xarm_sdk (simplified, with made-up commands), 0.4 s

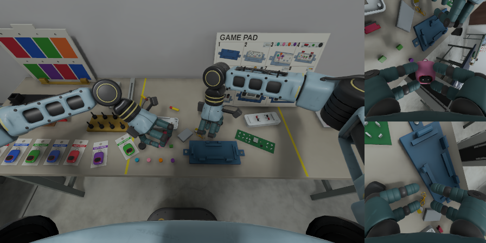R 406 -103 814, -39 -1 -92, -82 46 35, 17, tips 19 -17 109, 19 16 109, -19 17 109, -19 -17 109. L 341 49 877, -30 -64 -71, -30 -64 71, 22, tips 18 19 107, 19 -19 107, -19 -17 106, -19 17 106. Base. Head 0 56. Camera 125 0 1323, 56 0 -83, 0 -100 0
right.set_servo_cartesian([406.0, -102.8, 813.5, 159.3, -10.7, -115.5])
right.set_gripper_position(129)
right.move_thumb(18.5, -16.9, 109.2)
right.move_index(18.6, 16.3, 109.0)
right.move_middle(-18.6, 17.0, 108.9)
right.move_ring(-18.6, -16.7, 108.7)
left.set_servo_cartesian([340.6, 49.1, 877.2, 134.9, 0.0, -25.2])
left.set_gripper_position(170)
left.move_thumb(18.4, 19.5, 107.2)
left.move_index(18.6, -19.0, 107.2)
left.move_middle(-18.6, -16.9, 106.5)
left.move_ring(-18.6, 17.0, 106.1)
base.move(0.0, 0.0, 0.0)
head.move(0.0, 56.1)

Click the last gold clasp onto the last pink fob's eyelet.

right.set_servo_cartesian([397.7, -102.3, 813.7, 164.5, -25.9, -140.4])
right.set_gripper_position(126)
right.move_thumb(18.5, -16.8, 109.4)
right.move_index(18.6, 16.9, 108.9)
right.move_middle(-18.6, 16.9, 108.9)
right.move_ring(-18.6, -16.9, 109.2)
left.set_servo_cartesian([340.6, 49.0, 877.3, 134.9, 0.0, -25.1])
left.set_gripper_position(56)
left.move_thumb(18.4, 8.6, 99.4)
left.move_index(18.6, -2.5, 94.4)
left.move_middle(-18.6, -2.2, 94.6)
left.move_ring(-18.6, 2.9, 95.2)
head.move(-0.1, 56.0)
